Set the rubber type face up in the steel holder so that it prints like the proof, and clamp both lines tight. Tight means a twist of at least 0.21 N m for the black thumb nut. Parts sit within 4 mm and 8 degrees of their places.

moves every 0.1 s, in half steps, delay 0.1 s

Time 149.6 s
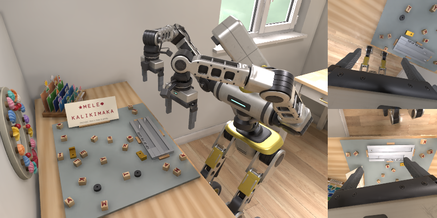C533 R489626492500600500562500421110e518585557 L516622419500600500438500579110e586581405

hold
R500496500 L500496500
R500488500e500488500 L500488500e500488500
R500476500e500476500 L500476500e500474500
R500466500e500464500 L500466500e500464500
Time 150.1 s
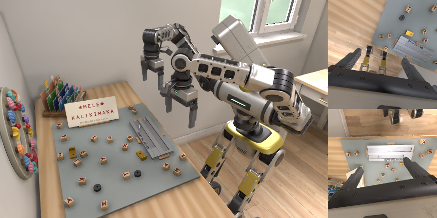C533 R489624492500600500562500421110e518584557 L516620419500600500438500579110e585580405

R500456500e500460500 L500456500e500460500
R500448500e502454498 L500448500e498458502
R500452500e502456498 L500452500e498458502
R500458500e500458500 L500460500e500458502
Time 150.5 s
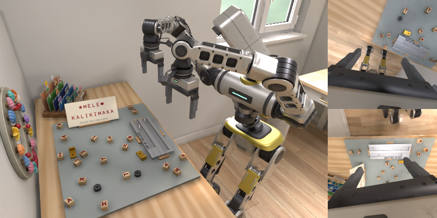C533 R489614492500600500562500421110e518575557 L516610419500600500438500579110e585572405

R500462500e500460500 L500460500e500458500
R500460500e500460500 L500458500e500460500
R500458500e500460500 L500458500e500460500
R500460500e500460500 L500462500e500460498
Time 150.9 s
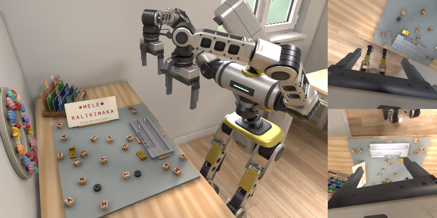C533 R489605492500600500562500421110e518566557 L516601419500600500438500579110e585563405

R500460500e500458500 L500462500e500460498
R500460500e500458500 L500460500e500458500
R500458500e500458500 L500458500e500458500
R500460500e500460500 L500460500e500458500
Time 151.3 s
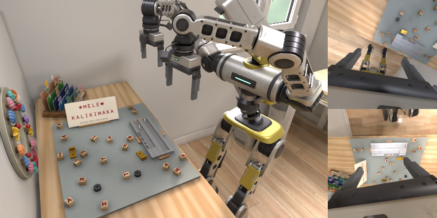C533 R489596492500600500562500421110e518557557 L516592419500600500438500579110e585554405

R500460500e500460500 L500460500e500460500
R500460500e500460500 L500458500e500460500
R500460500e500460500 L500458500e500460500
R500460500e500460500 L500462500e500460500
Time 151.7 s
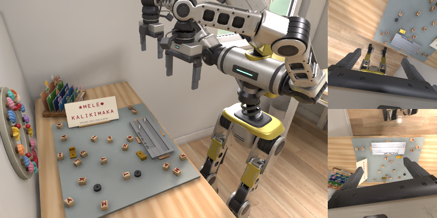C533 R489587492500600500562500421110e518548557 L516583419500600500438500579110e585545405

R500464500e498462500 L500466500e500460498
R500474500e496464503 L500472500e501460496
R500484500e498476502 L500484500e501474496
R500494500
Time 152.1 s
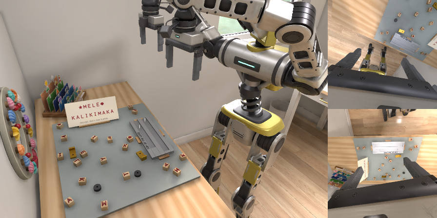C533 R489580492500600500562500421110e518540557 L516577419500600500438500579110e585536405

hold
hold
hold
hold
B500500501
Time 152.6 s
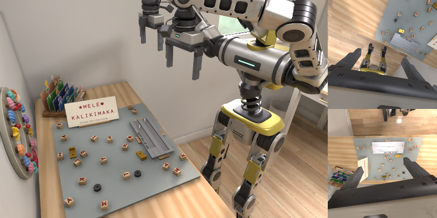C533 R489580492500600500562500421110e518539557 L516577419500600500438500579110e586535404

B500500505
B500500512
B500500519
B500500526
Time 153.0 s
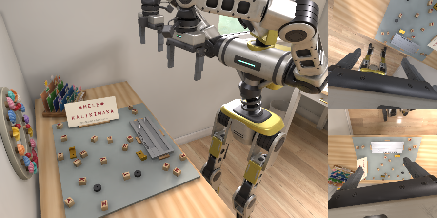C533 R489580490500600500564500423110e517539556 L518577417500600500436500577110e587535404

R500500498 B500500532
L502498498 B500500539
B500500545
B500500551
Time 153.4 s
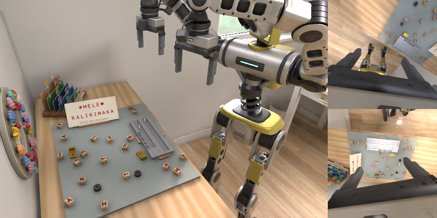C533 R489580477500600500571500430110e511539547 L525576408500600500429500570110e595535403

B500500556
B500500561
B500500566
R502500498 B500500570
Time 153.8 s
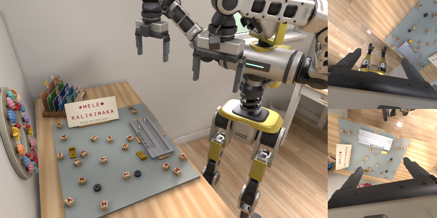C533 R492580457500600500582500443110e502539530 L540576395500600500418500557110e609535402

B500500574
L502500500 B500500577
B500500579
B500500581
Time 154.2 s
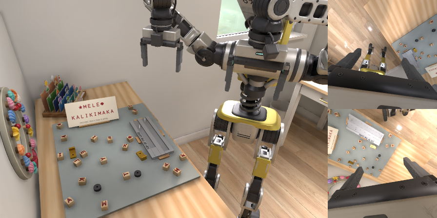C533 R502580432500600500593500464110e494538506 L562576383500600500407500537110e627535405

L500500500 B500500583
B500500584
B500500585
B500500584
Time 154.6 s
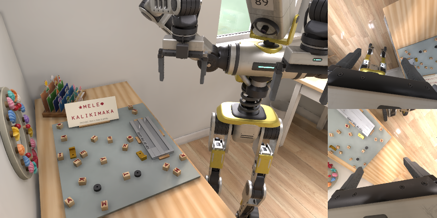C533 R518580408500600500599500488110e492538478 L589576375500600500401500512110e646535413

B500500583
B500500582
B500500580
B500500577
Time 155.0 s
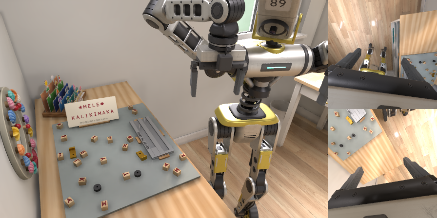C533 R540580388500600500599500513110e498538449 L617576375500600500401500487110e663535425

B500500574
B500500570
B500500566
B500500562
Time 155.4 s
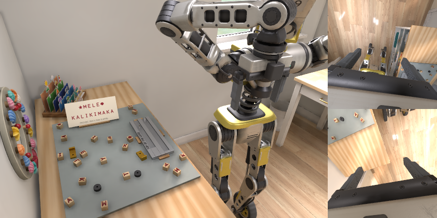C533 R563580376500600500594500535110e509538426 L641576380500600500406500465110e675535440

B500500557
B500500551
R498500500 L498500500 B500500545
B500500539
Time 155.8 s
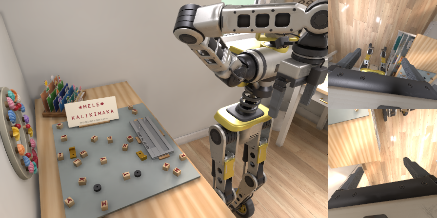C533 R582580371500600500587500550110e520538410 L658576387500600500413500450110e682535453

B500500533
B500500527
B500500520
R498500500 L498500498 B500500513
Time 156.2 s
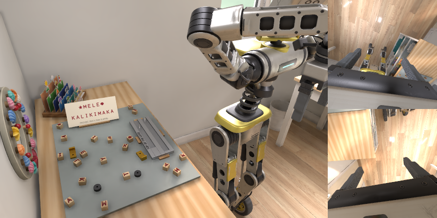C533 R592580369500600500582500558110e528539402 L667576393500600500418500442110e685535461

hold
B496500501
B487500500
R498498502 B475500500
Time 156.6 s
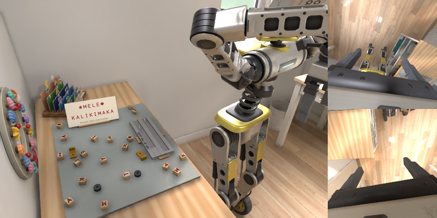C533 R593580370500600500581500559110e530539401 L667577394500600500419500441110e685535463

B464500500
B454500500
B446500501
B440500501
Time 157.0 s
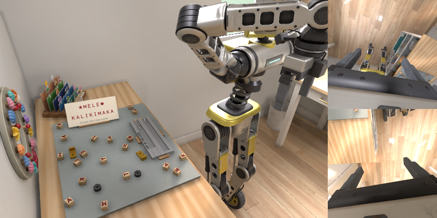C533 R583580383500600500581500559110e521539412 L657577408500600500419500441110e676535474

B437500501
B435500501
B434500501
B436500500
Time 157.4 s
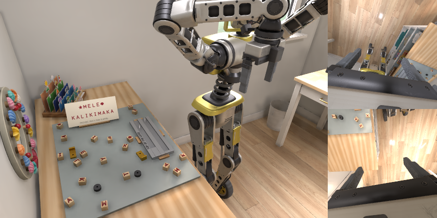C533 R567580406500600500580500559110e506539434 L641576431500600500419500441110e660535496

B440500500
B446500501
B453500501
B462500500
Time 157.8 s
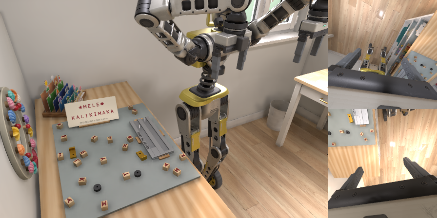C533 R552580426500600500580500559110e490539455 L626576451500600500420500441110e644535518

B472500500
B483500500
B493500499
B500500491
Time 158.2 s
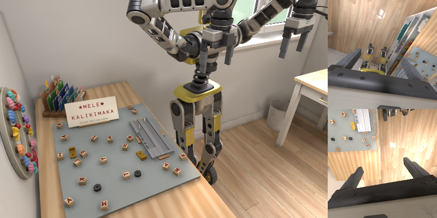C533 R546580435500600500580500559110e482539465 L619576460500600500420500441110e637535529

B501500477
R498500498 L498500498 B500500462
R494500501 B500500449
B500500438
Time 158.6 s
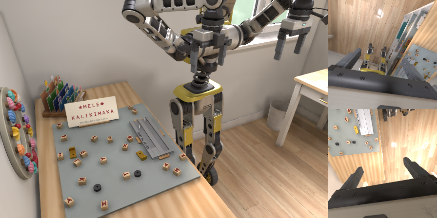C533 R536580436500600500585500553110e477539470 L612576455500600500415500447110e635535524

L500500498 B499500431
R498500500 B499500429
L498500500 B500500429
B500500433
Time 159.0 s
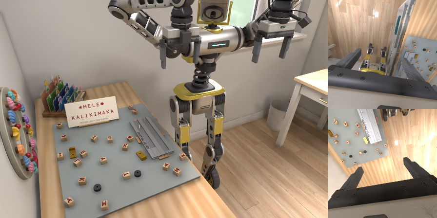C533 R513580443500600500594500534110e462539488 L591576445500600500406500466110e628535508

B500500441
R502500500 B500500452
B500500464
B500500479
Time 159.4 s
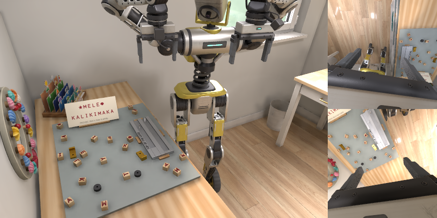C533 R495580452500600500598500518110e452539506 L573576441500600500402500482110e619535496

R502500498 L502500500
R504500497 L504500501
hold
hold
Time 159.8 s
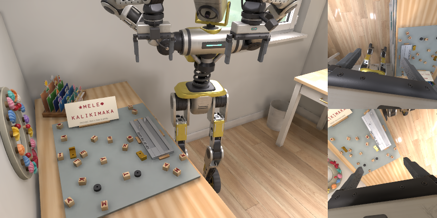C533 R494580453500600500599500516110e451539510 L571576441500600500401500485110e617535494

hold
hold
hold
R494518503500506500460
R487538507500512500460
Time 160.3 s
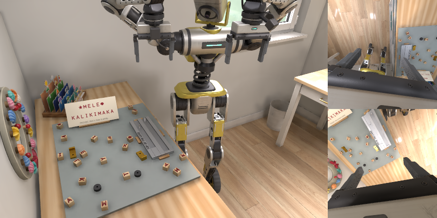C533 R494580453500600500599500515110e451539510 L571576441500600500401500485110e617535494

R481554508498516500460
R480560510498518500469
R478570512498520498500
R474578513498524498500
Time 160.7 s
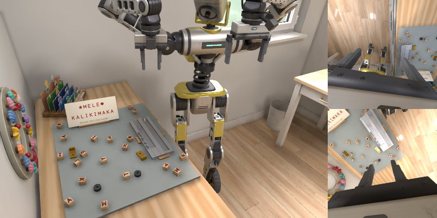C533 R490591455500600499600500504040e446544512 L570576441500600500401500485110e617535494

R470588514498528500500
R466594515498530500500
R466596515498530500500
R467596517498530500500e467582517
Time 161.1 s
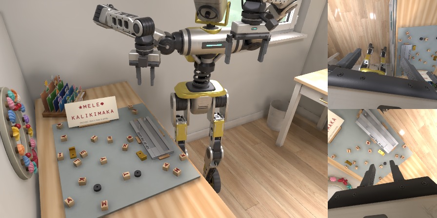C533 R484609458500600498599499484040e438557515 L571576441500600500401500485110e617535494

R470594516496528503500e476560523
R470590516496526503500e493514526
R469592516498528502500
R465594517498530502500
